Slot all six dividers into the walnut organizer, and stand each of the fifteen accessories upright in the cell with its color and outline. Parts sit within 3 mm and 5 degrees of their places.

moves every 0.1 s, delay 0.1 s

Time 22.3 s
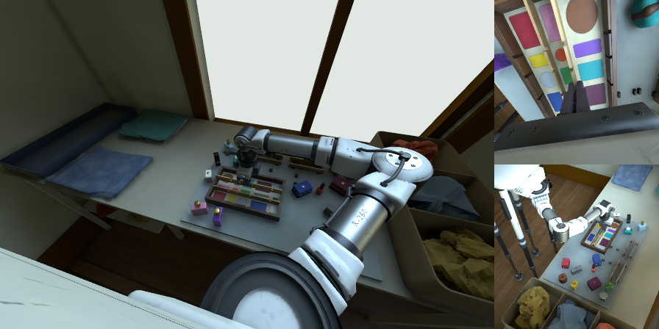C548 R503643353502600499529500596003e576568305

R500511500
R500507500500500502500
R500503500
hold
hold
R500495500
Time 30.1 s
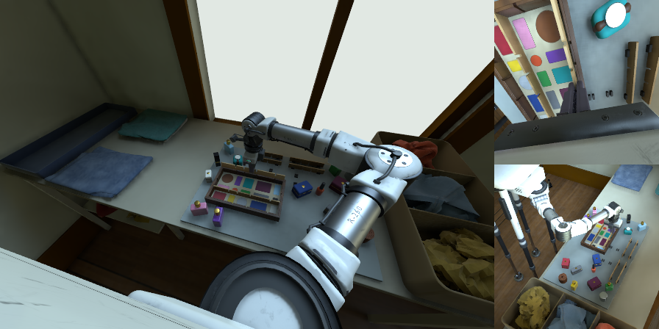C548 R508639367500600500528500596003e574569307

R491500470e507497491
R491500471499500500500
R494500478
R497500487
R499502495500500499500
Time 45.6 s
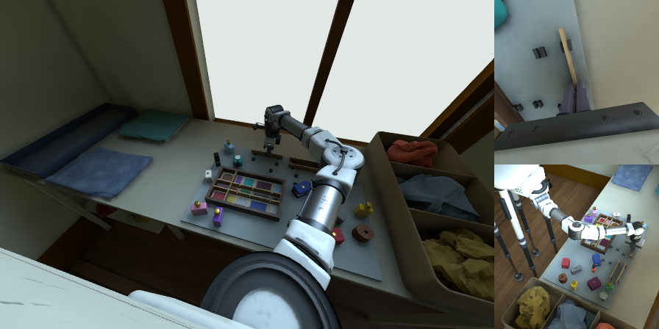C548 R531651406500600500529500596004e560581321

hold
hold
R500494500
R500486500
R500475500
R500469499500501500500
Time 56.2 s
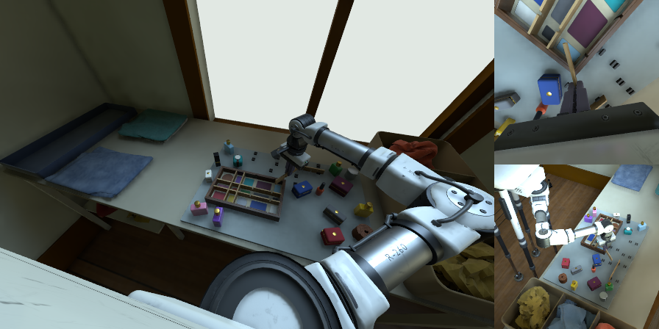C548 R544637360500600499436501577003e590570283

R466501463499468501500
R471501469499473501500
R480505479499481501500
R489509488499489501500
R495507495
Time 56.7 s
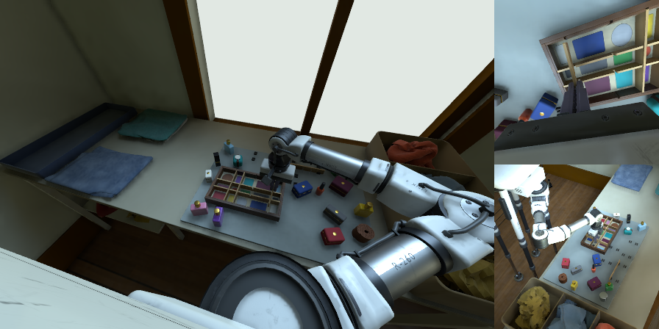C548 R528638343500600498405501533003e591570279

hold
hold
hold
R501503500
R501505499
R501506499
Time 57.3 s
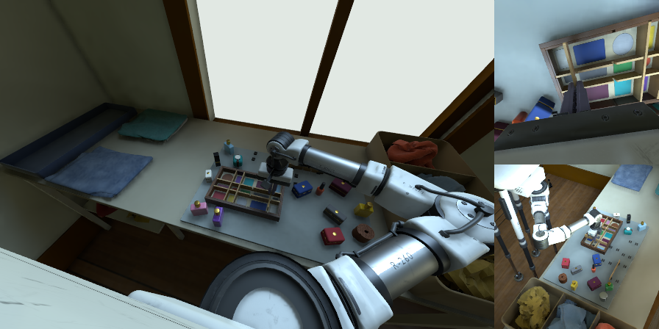C548 R527640341499600497404500529003e591572280

R500505500
R500504501499500500500
R500503501
R500505500502500500500
R499506500504500500500
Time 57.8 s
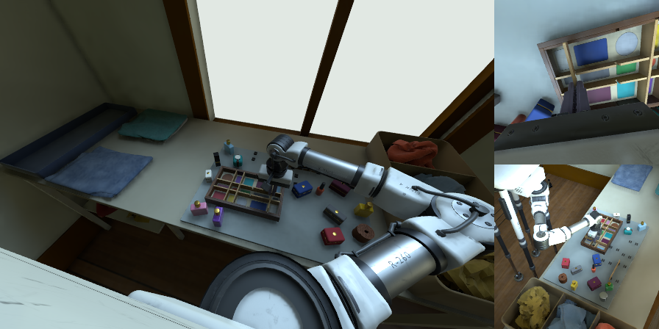C548 R527643341500600496404501529003e591573280

R499505500
hold
hold
hold
R500504500
R500508500
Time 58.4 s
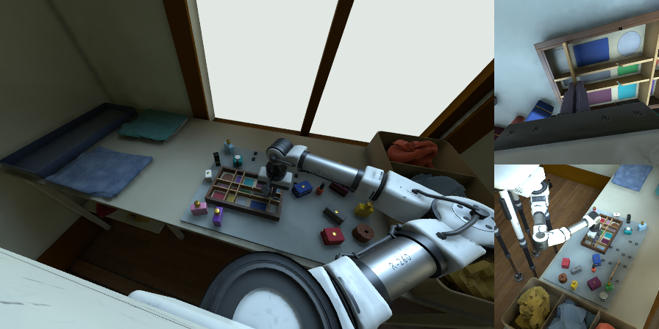C548 R527645341500600500404500529003e591574279

R500509500
R500509500
R500508500
R500506500500500499513
R500504500
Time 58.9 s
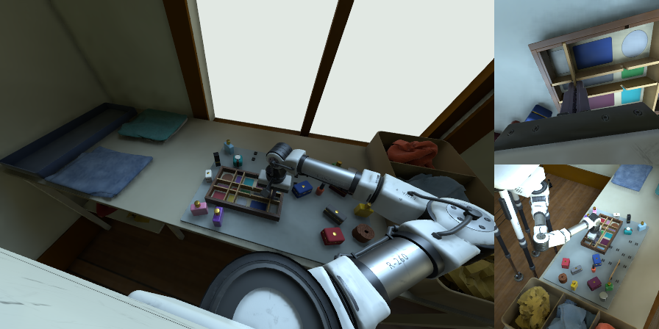C548 R527649341500600500404500529003e591576280

R500503500500500500500
hold
hold
hold
hold
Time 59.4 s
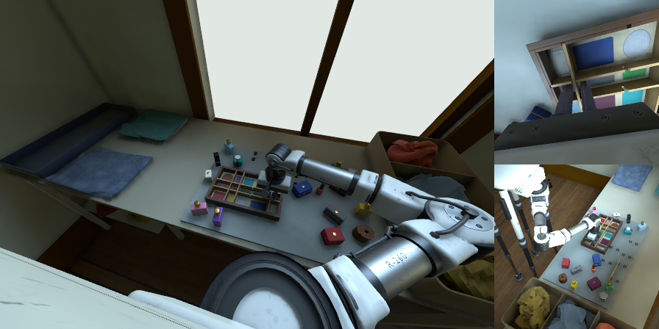C548 R527650341500600500404500529016e591576280

R500494500
R500487500
R503480502500503500500
R508477506500507500506
R516483514500515500500
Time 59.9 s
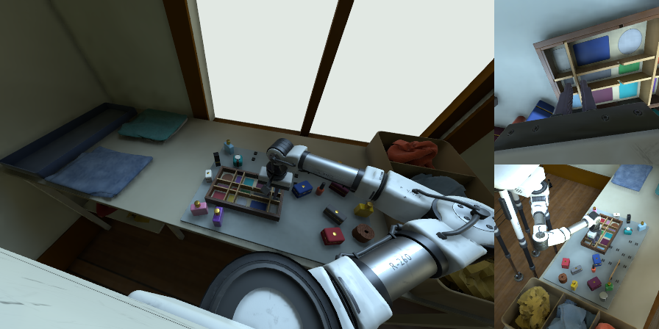C548 R528644342500600500405500532016e591574279

R524492521500523500500
R532498527500529500500
R536500530500533500500
R538500531500535500500
R538500532500536500500
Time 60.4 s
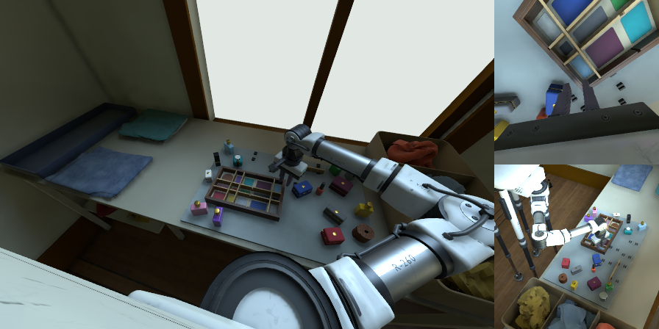C548 R543640355500600500432500573022e591571278

R538501532500536499500
R538501532500536499500
R538500532500535500500
R538500531500535500500
R534500529500531499500
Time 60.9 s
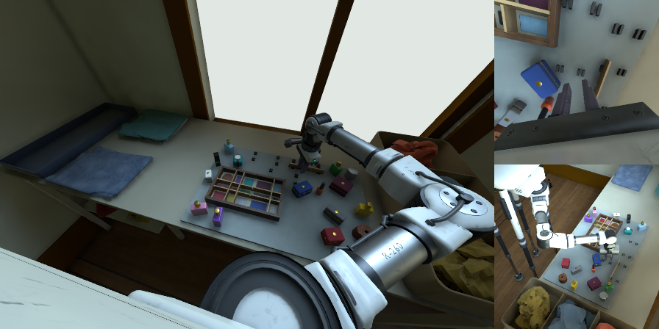C548 R564640372499600499493501600022e589572284

R528500524501526499500
R519500516501518499500
R511501509501510500500
R504501504500504500500
hold
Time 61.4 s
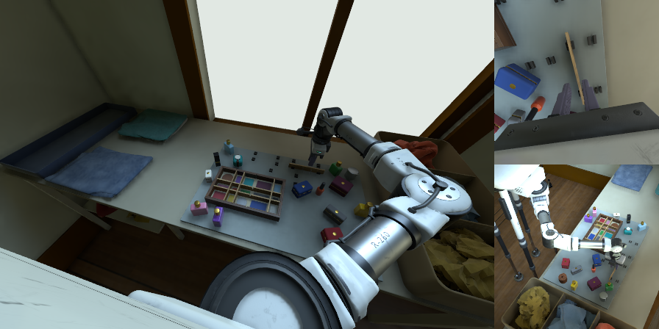C548 R576640381500600500529500596022e586573292

hold
hold
hold
R500504500
R500509500
R500518500
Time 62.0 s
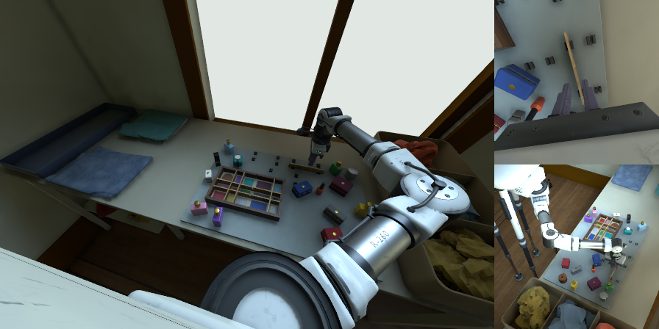C548 R575641381500600500529500596022e586573292

R501524501
R501520501
R500513500500500500478
R500507500
R500503500
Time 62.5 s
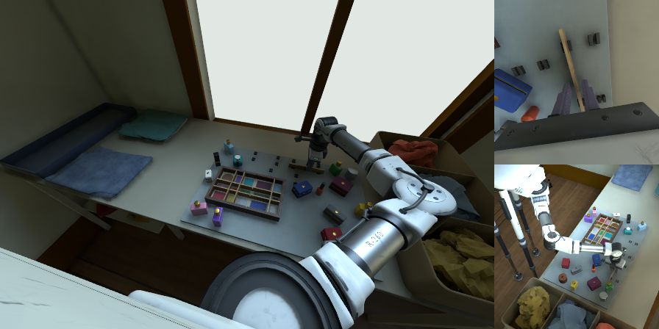C548 R576651381500600500529500596022e585578293

hold
hold
hold
hold
hold
R500494500e501500497
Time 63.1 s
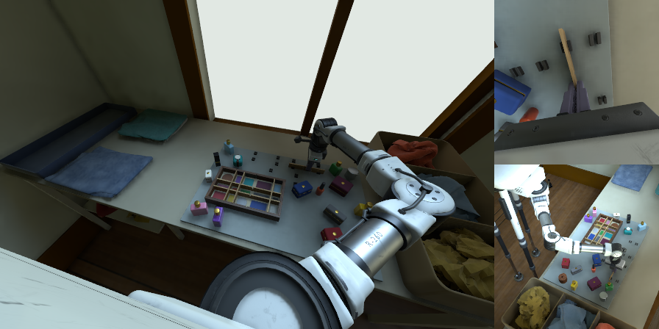C548 R576651381500600500529500596003e585578293

R500487500
R500477500
R499470499
R495475497500503500500
R489486494500508500500
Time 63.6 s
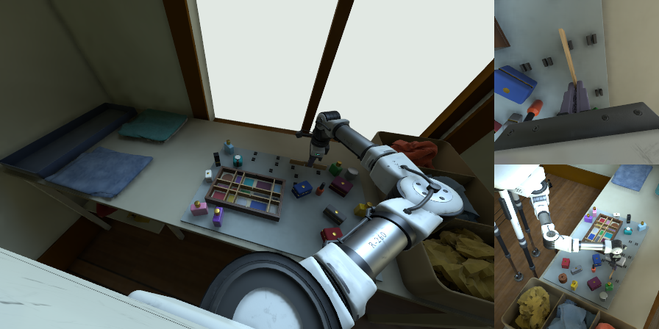C548 R575641381500600500530500596003e586574291

R476494488500516500500
R463498481499524500500
R453499476499530500500
R448500473499534500500
R446501472499537501500
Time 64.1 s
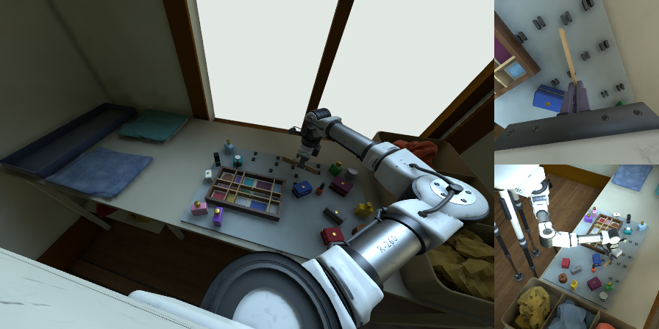C548 R560638373500600500560500580003e587570288

R445500472499537501500
R445500472498537500500
R445500471498537500500
R446500472499537500500
R447500473499536500500
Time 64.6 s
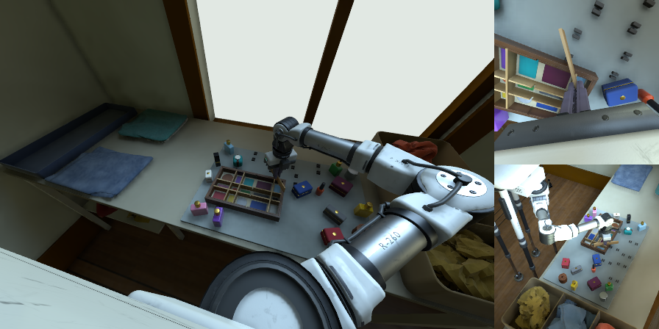C548 R530639358500600498597501524003e586564289

R454500476499531500500e489495516
R463500481499525500500e490498515
R477503488499516500500
R488506494499509500500
R495505498
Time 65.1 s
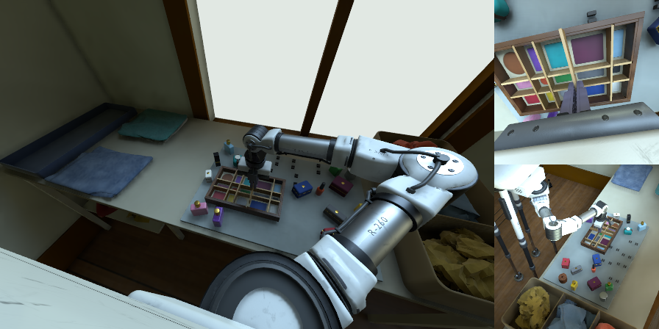C548 R508639347499600498597500474003e580561297

R499502500
hold
hold
R500502501
R499505501501500500500
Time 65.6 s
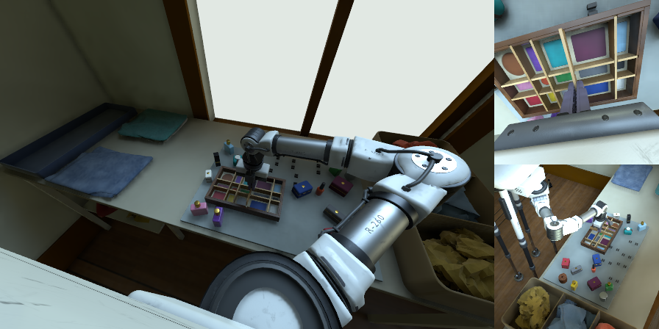C548 R507640347499600497596500471003e580562298

R499506501
R500505501500500500500
R501503501
R501503501
R500505500501500500500
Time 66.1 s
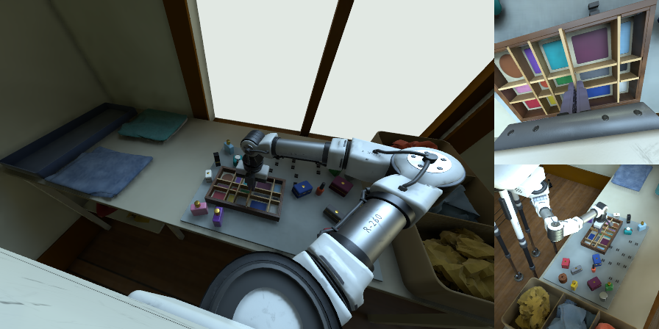C548 R507643347499600498596500471003e580563298

R500507500503500499500
R500505500
hold
R500500500
hold
R500501500
R500504500
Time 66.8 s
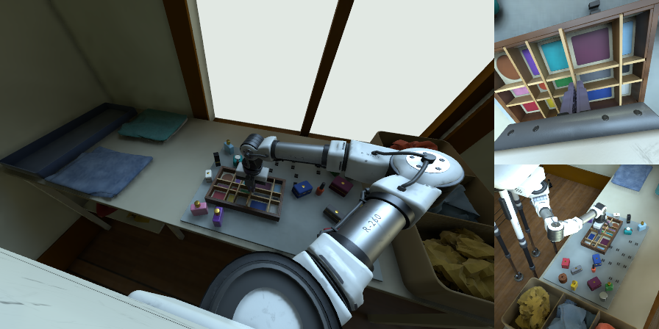C548 R507645347500600500596500471003e580563298

R500508500
R500509500
R500509500
R500508500
R500506500501500500513
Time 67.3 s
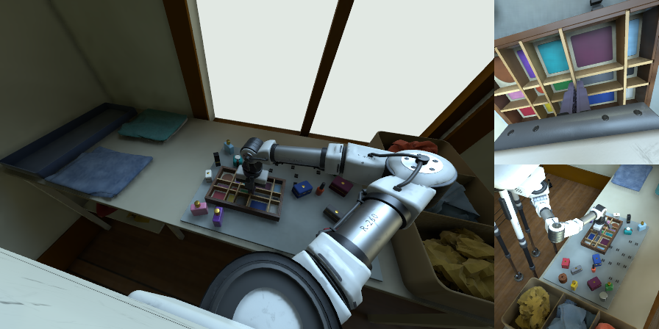C548 R507649347500600500596500471003e580565299

R500504500
hold
hold
R500500500500500500500
hold
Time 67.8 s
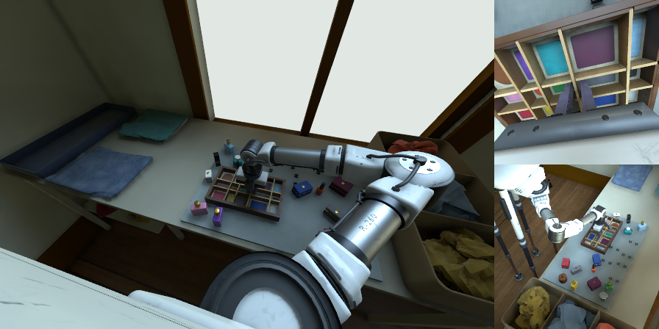C548 R507650347500600501596500471016e580566299

hold
hold
hold
hold
R500494500
R500487501
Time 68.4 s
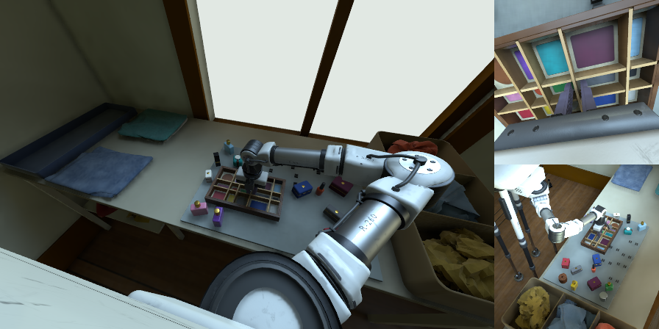C548 R507650347500600501596500471016e580566299

R499478504
R497473511500500500540
R493480524500500500540
R488491536499500500540
R484497548499499500540
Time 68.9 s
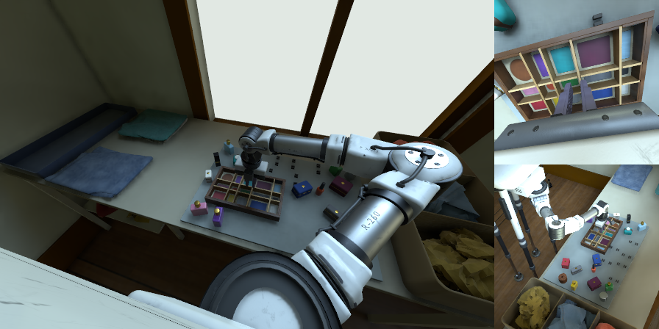C548 R506640353500600501596500471016e578561301

R482500554500499500540
R482500557500499500534
R482500557
R484501551
R486501542
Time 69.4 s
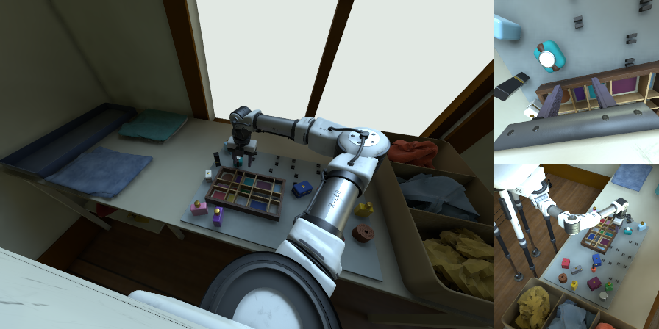C548 R496639383500600499596500472056e557567322

R491500529
R495500516
R499501507
hold
hold
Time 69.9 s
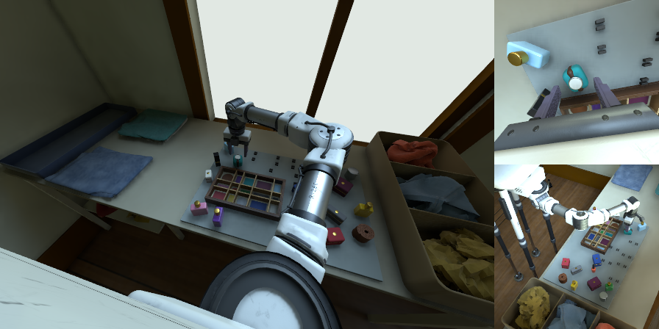C548 R492639394500600500596500472064e551568327

hold
hold
hold
R499500500500496500500
R499501500500492500500
R498508499500486500500
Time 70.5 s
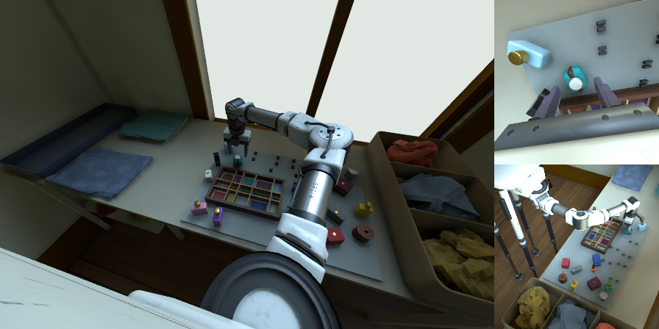C548 R492639394500600500598500478064e551569327

R498515499500482500500
R498518499500485500500
R499515499500490500460
R500510499500495500460
R500504500501499500460
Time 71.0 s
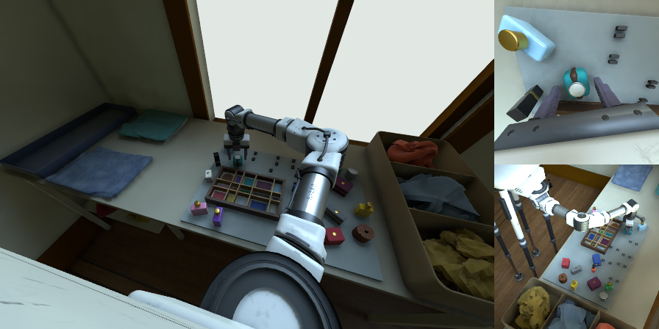C548 R491647394500600500600500500064e550572327

R500501500
R501500500500500500460
R501500500499500500490
R500500500500500500490
R499500500500500500490
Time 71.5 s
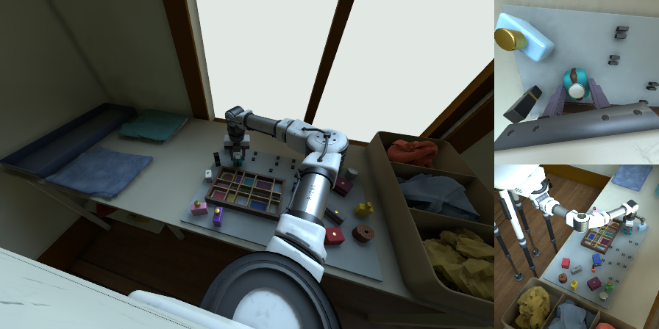C548 R491647394500600500600500500044e551573327

R500500500
hold
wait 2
R500494500
R500486500
R501474499
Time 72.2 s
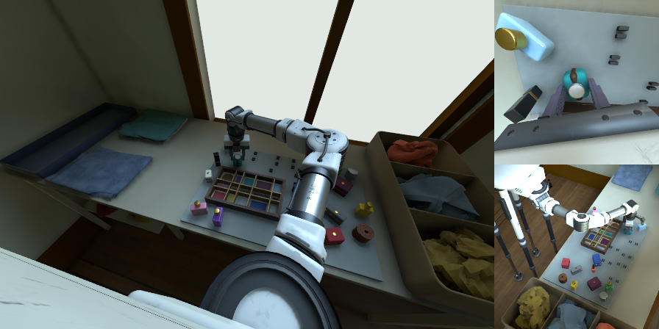C548 R491646394500600500600500501044e551573327

R502467495500501500500
R506473485500504500500
R511484473500508500500
R517493460500511500500
R521498450499514500500
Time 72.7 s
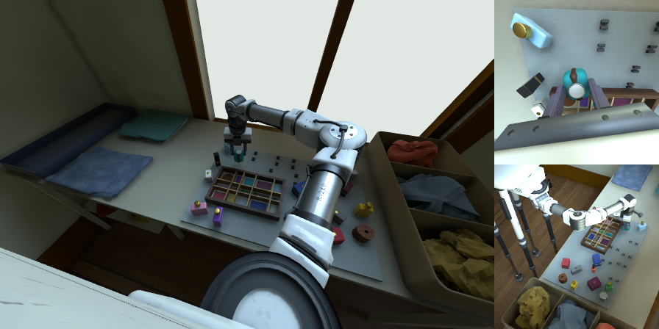C548 R494634387500600501600500494044e556564322

R521500449499514500500e535493468
R518502455499512500500
R513506469499509500500
R507508483499505500500
R503506493
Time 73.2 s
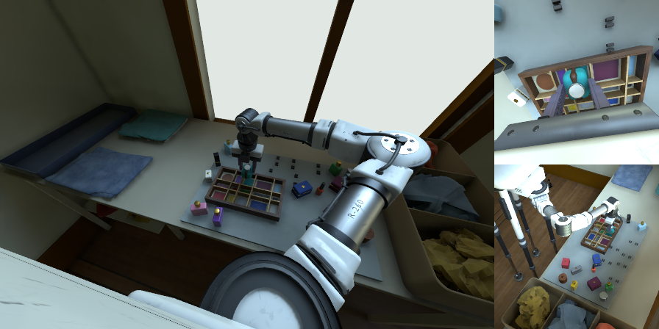C548 R504634364500600500596500472044e572561307

R501503498500501500500
hold
hold
R499504500
R499508499
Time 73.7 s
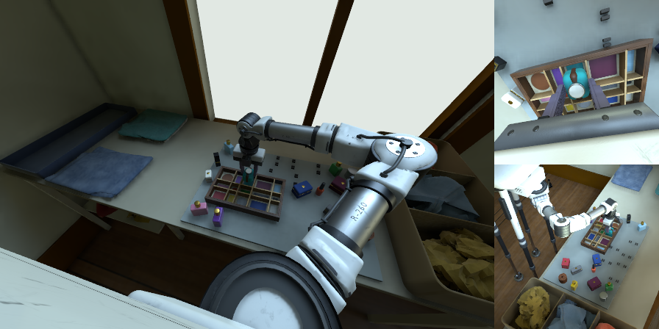C548 R504636362500600500595500470044e573561306

R500514499
R500518500
R500517500
R500513500
R500508500
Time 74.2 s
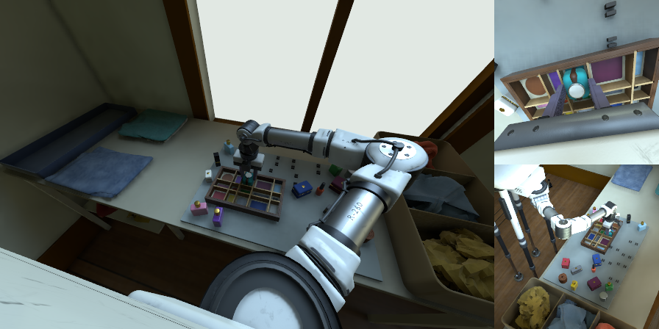C548 R504643362500600500595500470044e573565307

R500504500500500500513
R500502500
hold
hold
hold
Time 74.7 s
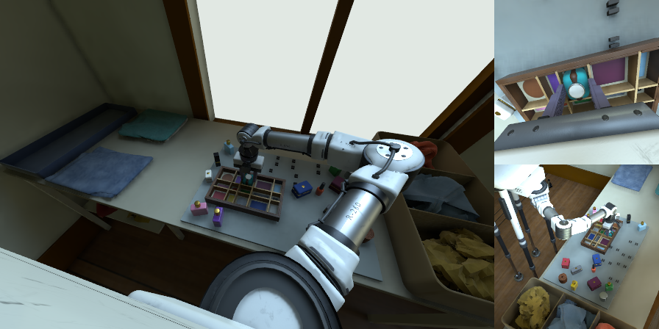C548 R504646362500600500596500470048e573566308

hold
hold
hold
hold
hold
R500493500
